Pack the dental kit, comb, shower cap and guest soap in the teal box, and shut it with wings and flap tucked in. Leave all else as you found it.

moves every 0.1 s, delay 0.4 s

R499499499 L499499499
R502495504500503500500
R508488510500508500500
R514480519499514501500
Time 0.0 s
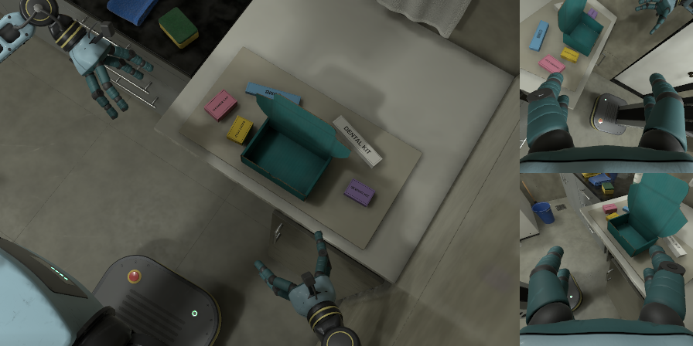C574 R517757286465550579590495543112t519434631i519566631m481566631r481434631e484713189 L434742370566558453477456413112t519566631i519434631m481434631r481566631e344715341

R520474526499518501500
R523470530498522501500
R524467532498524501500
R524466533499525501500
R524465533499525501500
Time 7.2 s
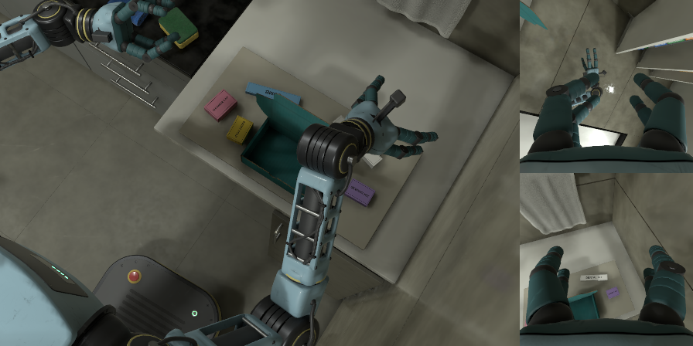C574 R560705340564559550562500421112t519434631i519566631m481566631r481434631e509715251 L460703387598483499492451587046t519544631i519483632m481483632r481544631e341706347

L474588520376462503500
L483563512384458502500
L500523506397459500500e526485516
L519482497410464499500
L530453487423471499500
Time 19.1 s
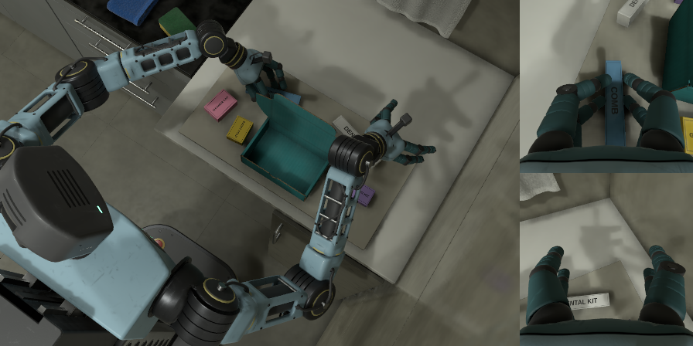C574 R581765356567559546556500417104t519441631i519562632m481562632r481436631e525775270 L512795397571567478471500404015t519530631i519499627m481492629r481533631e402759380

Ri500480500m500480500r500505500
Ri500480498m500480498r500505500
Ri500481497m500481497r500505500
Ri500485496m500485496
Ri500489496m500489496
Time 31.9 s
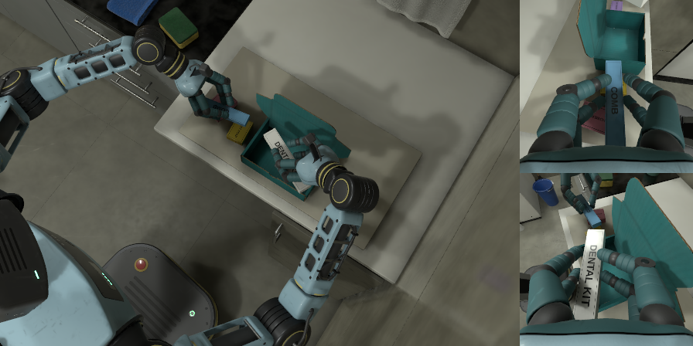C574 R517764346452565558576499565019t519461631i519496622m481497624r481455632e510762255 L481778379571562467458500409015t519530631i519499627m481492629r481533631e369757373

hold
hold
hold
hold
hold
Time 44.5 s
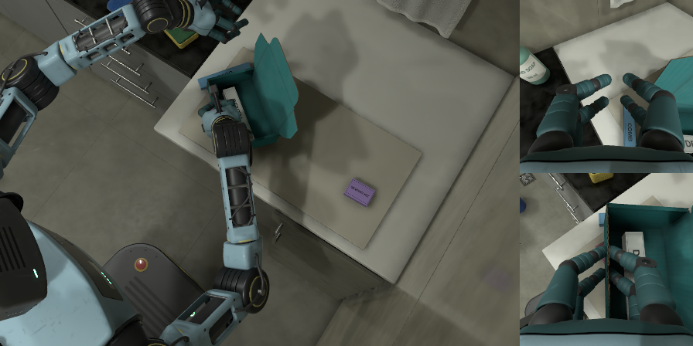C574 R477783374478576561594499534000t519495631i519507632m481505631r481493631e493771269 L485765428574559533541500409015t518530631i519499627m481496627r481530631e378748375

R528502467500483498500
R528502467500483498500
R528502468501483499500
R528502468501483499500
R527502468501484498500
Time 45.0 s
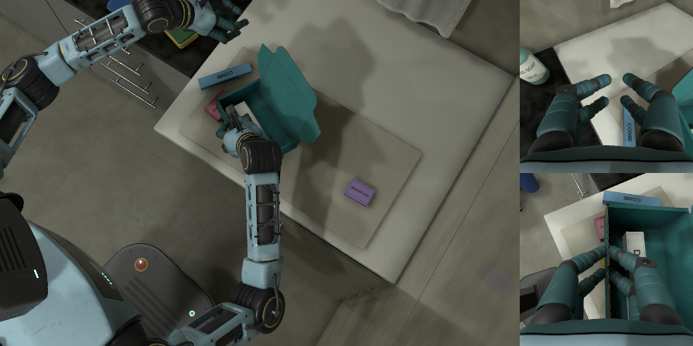C574 R487784362468577555584497554000t519495631i519507632m481505631r481493631e500770260 L485765428574559533541500409015t518530631i519499627m481496627r481530631e378748375

R526505469500484498500
R524507471500485498500
R521511474501486498500
R519513478501488498500
R516513481501490499500
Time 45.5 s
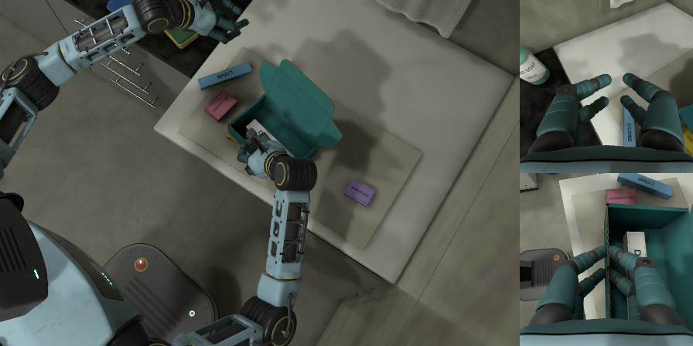C574 R498785349458577548570494571000t519495631i519507632m481505631r481493631e505769253 L485765428574559533541500409015t518530631i519499627m481496627r481530631e378748375

R512512485501492499500
R507508490
R504504494
hold
hold
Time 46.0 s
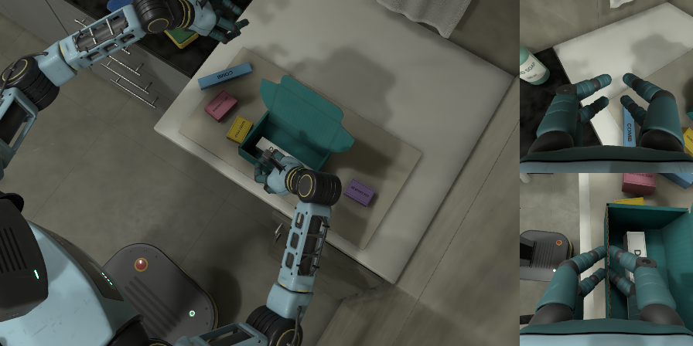C574 R505790341452577541558492581000t519495631i519507632m481505631r481493631e507768248 L485765428574559533541500409015t518530631i519499627m481496627r481530631e378748375

hold
R499502499
R499504499501500499500
R499506499
R499507499
R499507499501500499500
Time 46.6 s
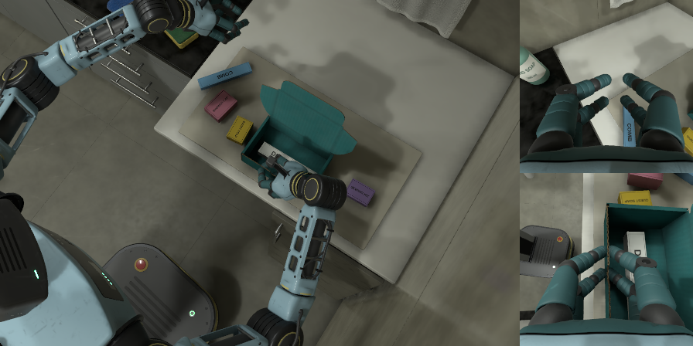C574 R506791339451578540556492583000t519495631i519507632m481505631r481493631e507768247 L485765428574559533541500409015t518530631i519499627m481496627r481530631e378748375

R499507499
hold
hold
Ri500473483r500523486
hold
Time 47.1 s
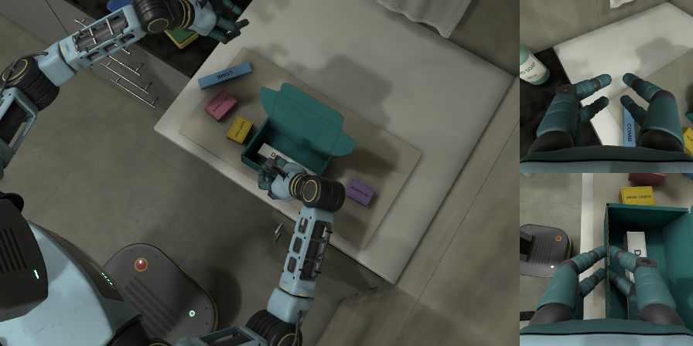C574 R506794339452578541556491583000t519495631i519507631m481505631r481493631e507770247 L485765428574559533541500409015t518530631i519499627m481496627r481530631e378748375

hold
Rt500493499i500503500m500506502r500496499
Rt500489502i500504500m500509503r500494501
Rt500484504i500505500m500509503r500490503
Rt500482504m500505501r500490503
Rt500486502i500499500m500499499r500490503
Rt500488500m500496498r500492501
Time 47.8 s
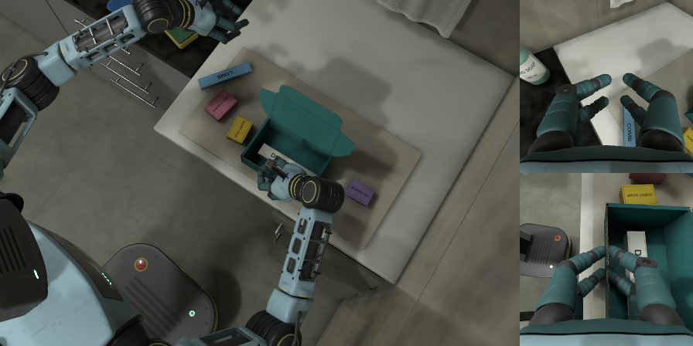C574 R506795339452578541556490582003t519490631i519509631m481509632r481490630e507770246 L485765428574559533541500409015t518530631i519499627m481496627r481530631e378748375

Rt500489499r500493501
Rt500490499r500493500
Rt500489498r500493500
Rt500489498r500493500
Rt500491498r500493500
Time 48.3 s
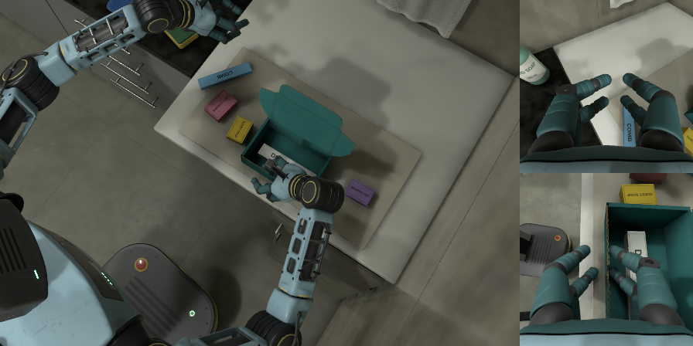C574 R506795339452578541556490582027t519467634i519510631m481511632r481477634e506770246 L485765428574559533541500409015t518530631i519499627m481496627r481530631e378748375

Rr500493500
Rr500493499
Rr500494499
R500498499r500487498 L501500498500501500500i500482504m500482504
R502491501500500501500r500488498 L505505495500506500500t500512500i500460504m500462504r500512500
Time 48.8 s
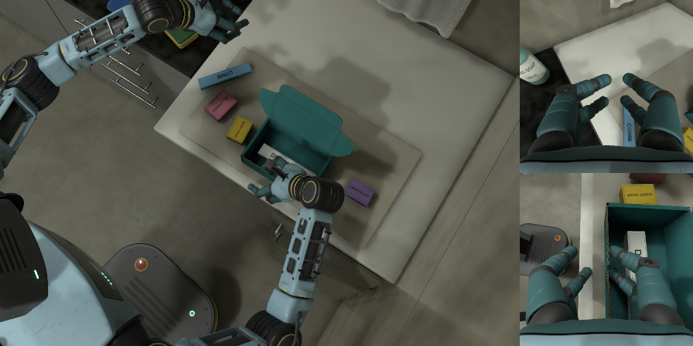C574 R506795339452578541556490582041t519452631i519510632m481510632r481467634e506770246 L485765428574559533541500409015t518530631i519499627m481496627r481530631e378748375

R505481502500500503500 L511510491501512501500t500520500i500455503m500458503r500520500
R508470501498499506500 L515516486501518502500
R511464500497499508500 L516519482501522503500m500484499
R515465505498498510500 L513520478501524503500
R519471513499499510500 L507519475500525503500
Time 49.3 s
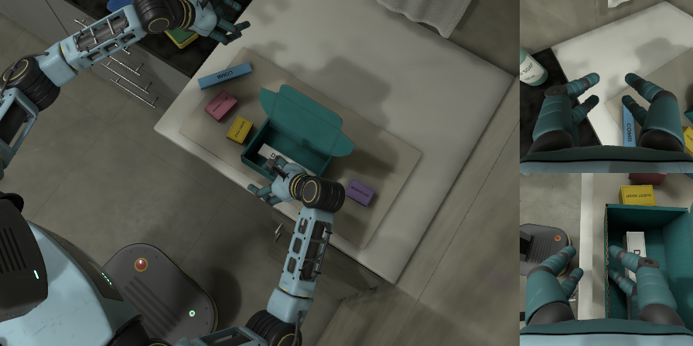C574 R507792340452577541556491583042t519452631i519510631m481510632r481453632e507769247 L487767427575559530537500407057t518540632i519468632m481467632r481539631e379749375

R521481523501499509500 L500517473500526503500i500499500
R522492529502500508500 L493515470500526503500
R519505528503500505500 L487513468501526503500
R515517522503500503500 L483512466501526503500
R509525513 L481512465501526503500
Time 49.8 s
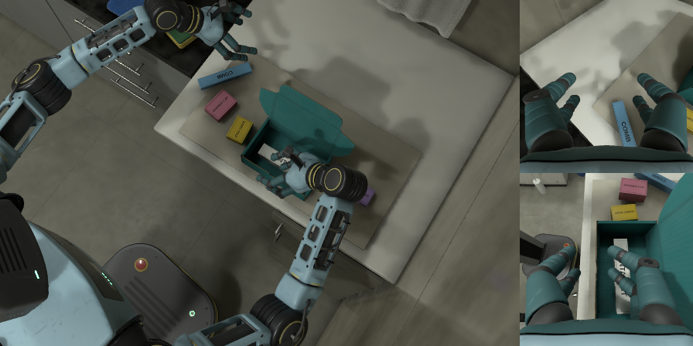C574 R513781343442571539555500584042t519452631i519510631m481510632r481452631e509761257 L492774418578562506506502400082t518549631i519451631m481451631r481549631e385750373

R505529506 L480511465500527503500
R502528502 L480511464500527503500
R500525500 L479511464500527504500e500500500
R498519498 L479511464500526504500e500500500
R497513496 L479511465500526504500e502499500
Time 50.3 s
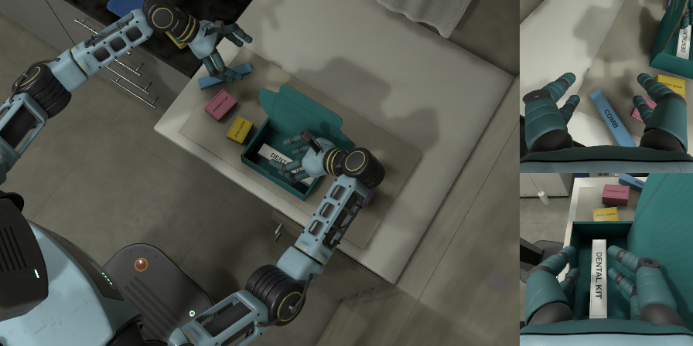C574 R519786352437567540554500584042t519452631i519510631m481510632r481452631e507754268 L486780405573565480472503404082t518549631i519451631m481451631r481549631e383753372

R497508495 L482509469500523503500
L485508473500519503500
L489505482500513502500
hold
hold
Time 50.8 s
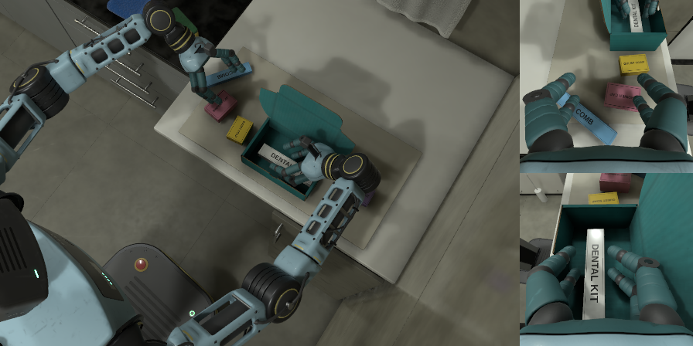C574 R518794352438567541555500584042t519452631i519510631m481510631r481452631e506756268 L478784392559568457441501419082t518549631i519451631m481451631r481549631e382753372

hold
hold
hold
hold
hold
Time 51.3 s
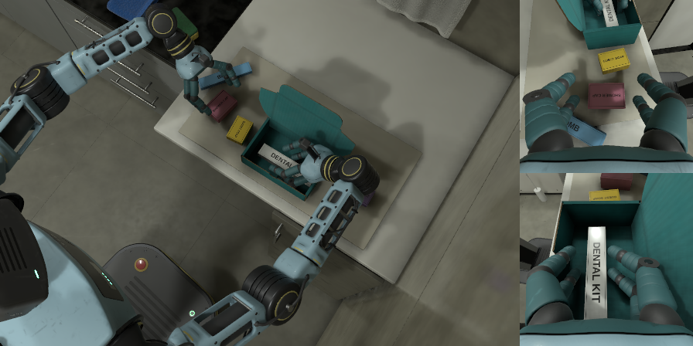C574 R518794351438567541555500584042t519452631i519510631m481510631r481452631e506757267 L475786387553569451432500427082t518549631i519451631m481451631r481549631e382754372

hold
R499499499
hold
hold
hold
Rm500490495r500497500
hold
Rm500492495
Rm500495496
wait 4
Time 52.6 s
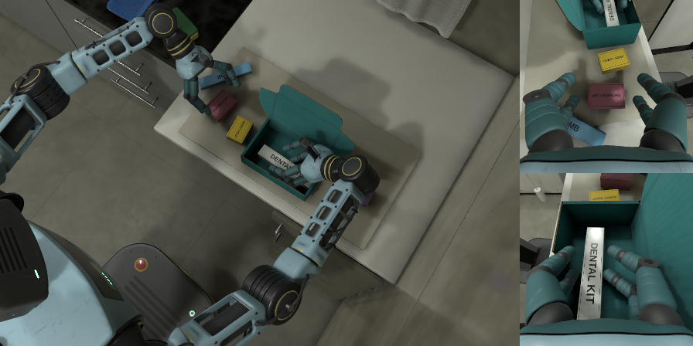C574 R518794351438567541555500584042t519452631i519510631m481501627r481449631e506757267 L475786387553569451432500427082t518549631i519451631m481451631r481549631e382754372

hold
L501509497
L503518496500499500500
L503523496
L502522496
L501515498
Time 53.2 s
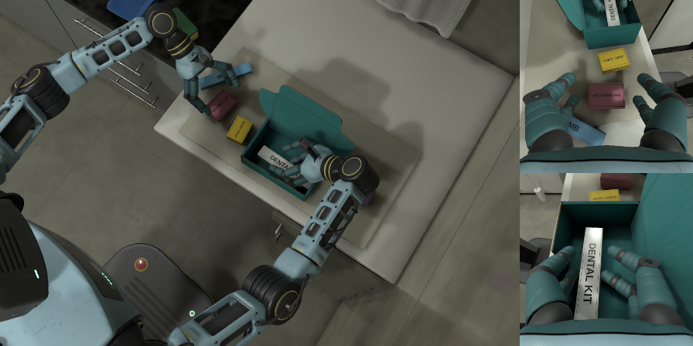C574 R518794351438567541555500584042t519452631i519510631m481499625r481449631e506757267 L476787387553569451432500427082t518549631i519451631m481451631r481549631e382754372

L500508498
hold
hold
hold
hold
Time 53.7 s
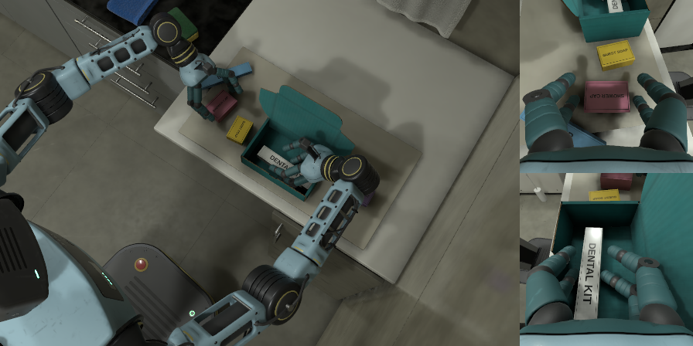C574 R518794351438567541555500584042t519452631i519510631m481499625r481449631e506757267 L477794386553569451433500426082t518549631i519451631m481451631r481549631e383756370

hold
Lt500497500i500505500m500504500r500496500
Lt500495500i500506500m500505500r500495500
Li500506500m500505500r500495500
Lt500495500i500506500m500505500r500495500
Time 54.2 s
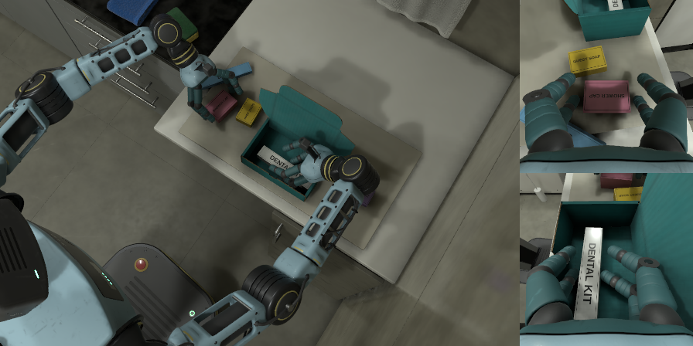C574 R518794351438567541555500584042t519452631i519510631m481499625r481449631e506757267 L477794386553569451433500426082t518549631i519451631m481451631r481549631e383757370

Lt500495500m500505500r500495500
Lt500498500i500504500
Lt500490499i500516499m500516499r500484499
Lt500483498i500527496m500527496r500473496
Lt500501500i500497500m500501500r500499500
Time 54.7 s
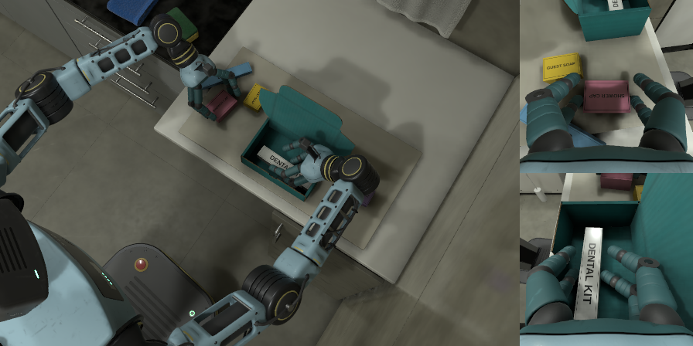C574 R518794351438567541555500584042t519452631i519510631m481499625r481449631e506757267 L477794386553569451433500426066t518542631i519459631m481458631r481542631e383757370

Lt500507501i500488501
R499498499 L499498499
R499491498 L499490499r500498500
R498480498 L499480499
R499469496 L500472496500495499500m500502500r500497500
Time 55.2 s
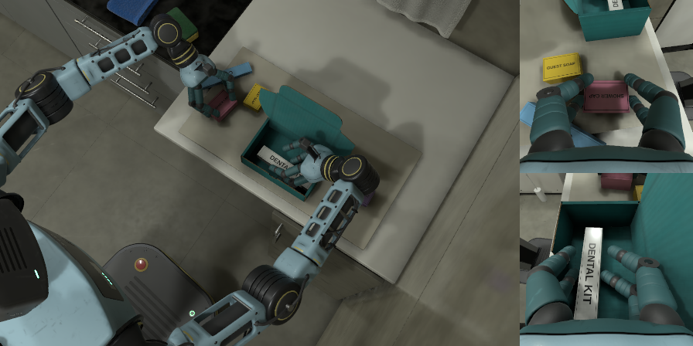C574 R518794351438567541555500584042t519452631i519510631m481499625r481449631e506757267 L477794386553569451433500426053t518537631i519467631m481459631r481542631e383757370

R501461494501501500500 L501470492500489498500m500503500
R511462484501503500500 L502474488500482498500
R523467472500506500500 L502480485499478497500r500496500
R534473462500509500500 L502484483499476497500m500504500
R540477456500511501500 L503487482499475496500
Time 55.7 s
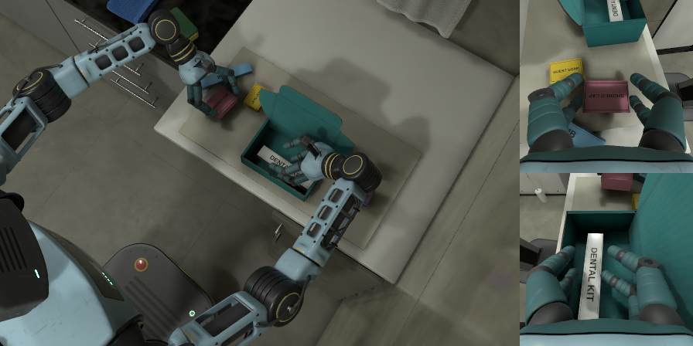C574 R518787351438567541555500584042t519452631i519510631m481499625r481449631e507756266 L477787386556569454436500423063t518540631i519460631m481458631r481542631e380756371

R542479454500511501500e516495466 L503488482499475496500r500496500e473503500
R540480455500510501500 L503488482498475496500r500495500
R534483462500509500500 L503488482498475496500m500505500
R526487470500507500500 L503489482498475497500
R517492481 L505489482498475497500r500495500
